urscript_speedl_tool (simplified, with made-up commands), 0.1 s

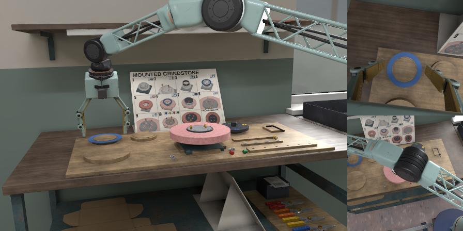R -286 331 1257, -7 97 25, 98 1 21, 146. Base. Camera 381, -1 21 98, 100 3 0

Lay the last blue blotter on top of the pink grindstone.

speedl(in_tool([-0.003, 0.005, 0.039, 0.00, 0.00, 0.00]), a=5)
rq_move(43)
set_base([0.000, 0.000, 0.00])
